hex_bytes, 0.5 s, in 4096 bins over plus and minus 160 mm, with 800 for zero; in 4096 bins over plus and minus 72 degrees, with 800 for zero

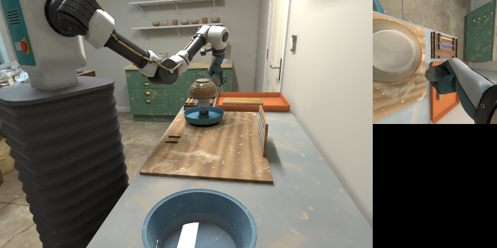R 162 231 1131, 46 88 -12, -51 37 78, 0, tips 15 47 121, 23 58 125, 4 57 125, -12 53 121, -27 55 109. Base. Camera 412, -2 36 93, 100 5 0

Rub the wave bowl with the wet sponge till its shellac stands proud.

93085488D731828791FFF800800800800800800800800800800800800800800800800800800
